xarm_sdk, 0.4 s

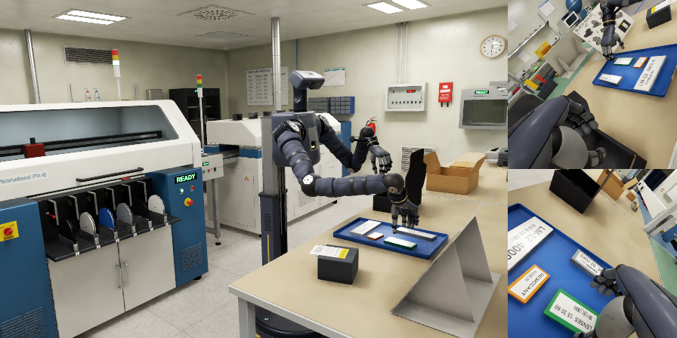R 588 -345 924, -1 -1 -100, 31 95 -1, 72, tips 15 3 124, 21 91 125, 4 90 126, -12 91 122, -28 92 108. L 428 82 1049, 10 -9 -99, -70 70 -13, 30, tips 15 -24 124, 21 -69 125, 4 -70 125, -12 -69 122, -28 -72 109. Base. Camera 756 -1790 1428, -47 86 -19, 88 48 -3
right.set_servo_cartesian([587.8, -345.2, 924.1, -179.6, -0.2, 162.2])
right.set_gripper_position(640)
right.move_thumb(14.8, 3.0, 124.1)
right.move_index(20.7, 90.6, 125.3)
right.move_middle(3.6, 90.0, 125.6)
right.move_ring(-12.4, 90.8, 121.5)
right.move_little(-27.6, 92.0, 108.1)
left.set_servo_cartesian([428.0, 82.4, 1049.1, -172.3, 0.0, -134.8])
left.set_gripper_position(268)
left.move_thumb(15.2, -24.2, 124.4)
left.move_index(20.8, -69.0, 125.0)
left.move_middle(4.0, -69.8, 125.5)
left.move_ring(-12.0, -69.4, 121.6)
left.move_little(-27.6, -71.9, 109.3)
base.move(0.0, 0.0, 0.0)

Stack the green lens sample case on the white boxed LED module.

right.set_servo_cartesian([586.9, -345.5, 893.7, -179.6, -0.2, 162.0])
right.move_thumb(14.8, 3.1, 124.2)
right.move_index(20.7, 90.8, 125.2)
right.move_ring(-12.3, 91.0, 121.5)
right.move_little(-27.8, 91.3, 107.9)
left.set_servo_cartesian([428.1, 82.4, 1049.0, -172.3, 0.0, -134.8])
left.set_gripper_position(265)
left.move_thumb(15.1, -24.2, 124.4)
left.move_index(20.8, -69.4, 125.4)
left.move_middle(4.1, -69.9, 125.4)
left.move_ring(-12.0, -69.7, 120.8)
left.move_little(-27.8, -72.0, 109.4)
